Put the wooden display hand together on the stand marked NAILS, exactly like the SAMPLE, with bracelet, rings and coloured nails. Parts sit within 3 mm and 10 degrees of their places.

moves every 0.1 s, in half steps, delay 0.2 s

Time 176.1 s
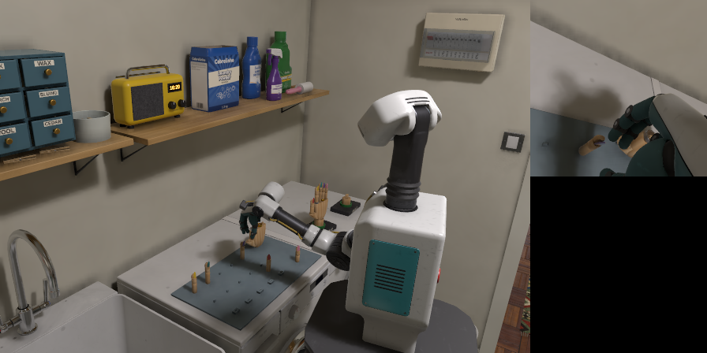C521 R493693613497600501442498581030t515524624i524569625m506569625r490540566l478539560e571673549

B487465522
B488468520
B490472518
B491475516
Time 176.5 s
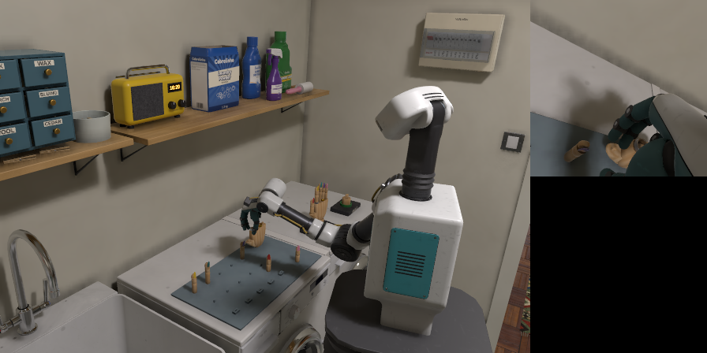C521 R493693620497600501436498577030t515524624i524569625m506569625r490540566l478539560e575673562

B492479514
B493483511
B495488507
B497492504
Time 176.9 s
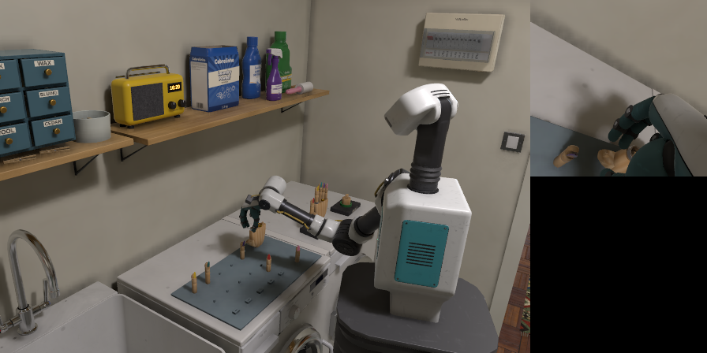C521 R493693625497600500433498574030t515524624i524569625m506569625r490540566l478539560e578673571

hold
hold
hold
R506484492500504500500
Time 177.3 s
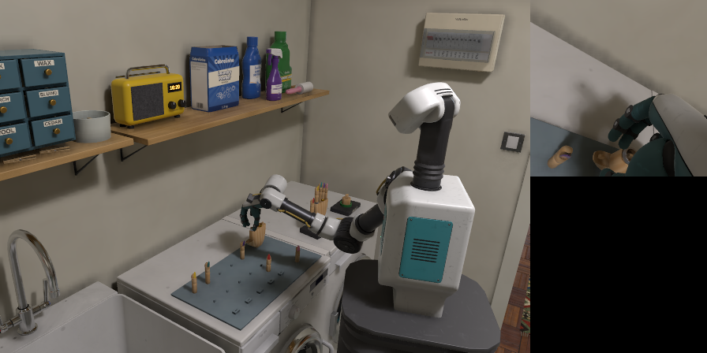C521 R493693626497600500431498573030t515524624i524569625m506569625r490540566l478539560e579673574

R514474483500508500500
R526472465500518500500
R536480447499526497500
R541490436499532497500
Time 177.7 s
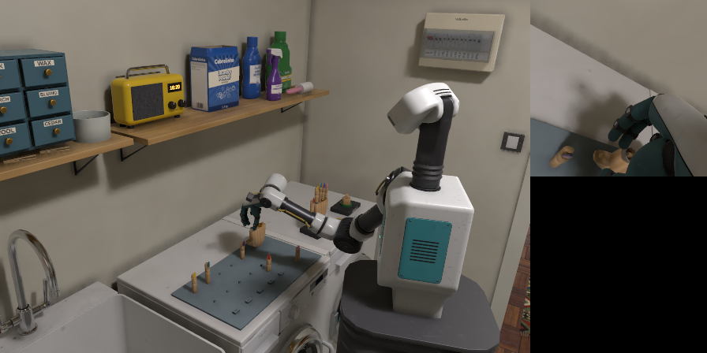C521 R494690624497600501435497576030t515524624i524569625m506569625r490540566l478539560e580674573

R542500432499532497500
R544510431499532497500
R543518433498532496500
R540532438498532496500
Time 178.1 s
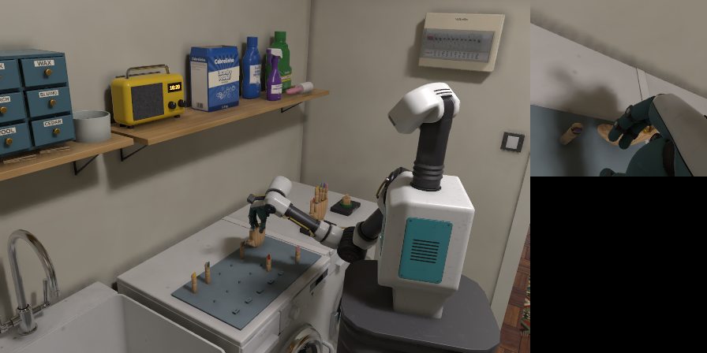C521 R502689613498600501450498587030t515524624i524569625m506569625r490540566l478539560e581679566

R534542446499528497500
R522542464498518499500
R511532481
R504520493
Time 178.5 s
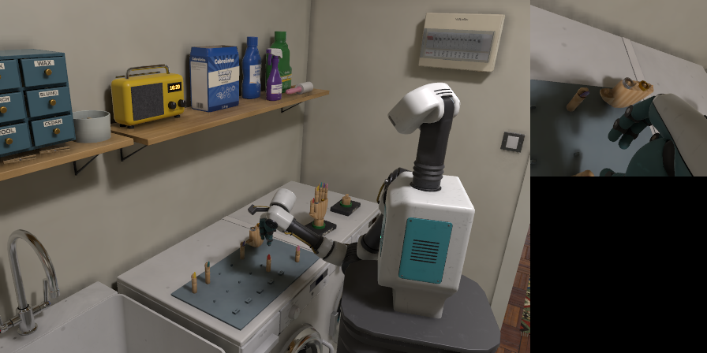C521 R510695601500600501471499596030t515524624i524569625m506569625r490540566l478539560e583686551

R501510498
hold
hold
R501496496
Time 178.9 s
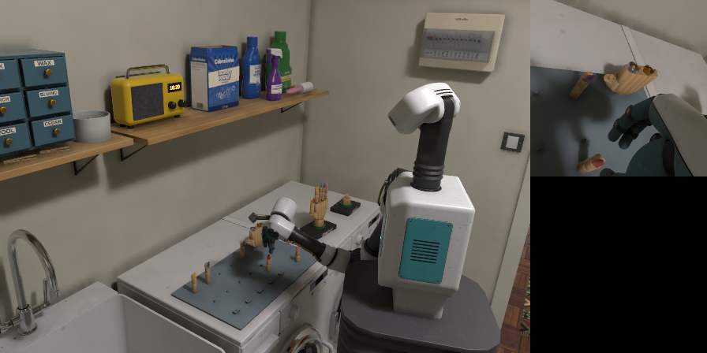C521 R511701599500600500474500596030t515524624i524569625m506569625r490540566l478539560e585688548

hold
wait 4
R500498500
hold
hold
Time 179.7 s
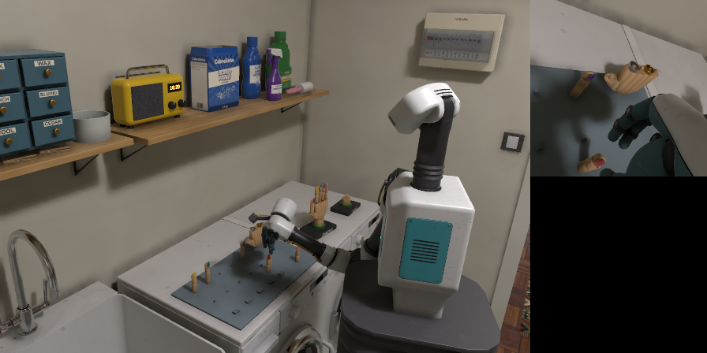C521 R512701598500600500473500596030t515524624i524569625m506569625r490540566l478539560e585688548

hold
R502510497
R502524497500498500500
R502542497
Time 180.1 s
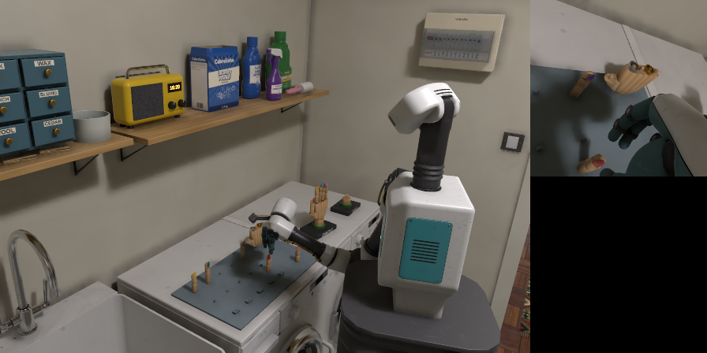C521 R512702599500600500474500596030t515524624i524569625m506569625r490540566l478539560e586688548

R501554498
R502560497
R499552497t500505500i500495500m500495500
R499538497
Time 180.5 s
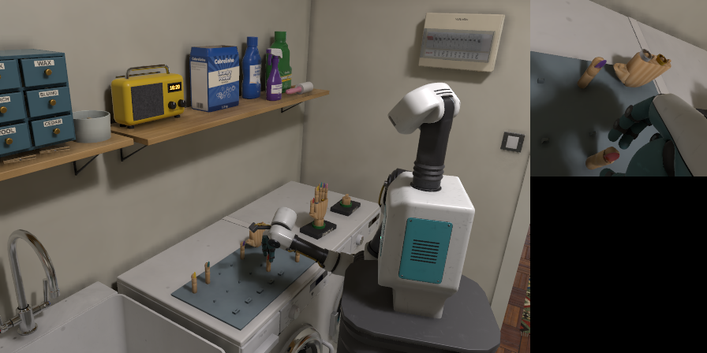C521 R512711599500600499473501596030t515524624i524569625m506569625r490540566l478539560e589689547

R501526498t500505500i500495500m500495500
R501514498t500504500i500495500m500495500
Rt500504500i500495500m500495500
Rt500504500i500495500m500495500
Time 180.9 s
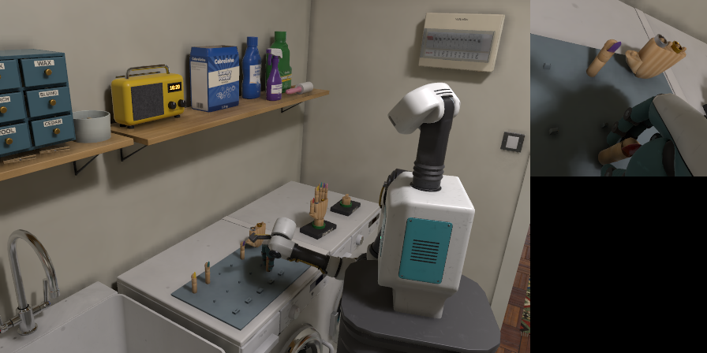C521 R512720599500600499473500596018t515530624i524563625m506562625r490540566l478539560e591690544

Rt500504500i500495500m500495500
Rt500501500i500499500m500499500
Rt500506498i499497499m500498498r500500499
Rt501512496i499495498m500495497r500500497l501500497
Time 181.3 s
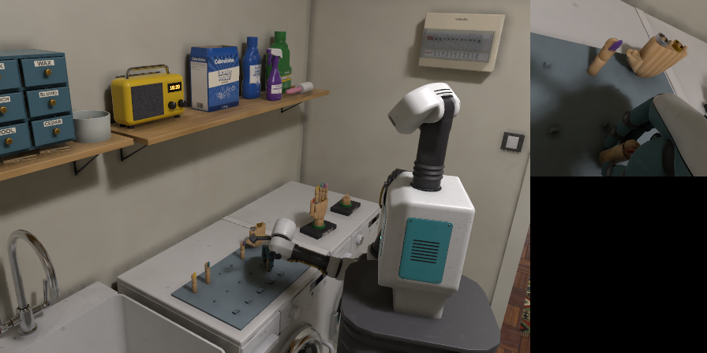C521 R512720599500600500473500596012t515532625i524559626m506558626r490540566l478539560e591690544

Rt501515495i499493497m500493497
Rr500500497
R499490497i498492497m499493497r500500497l501501497
R499480497
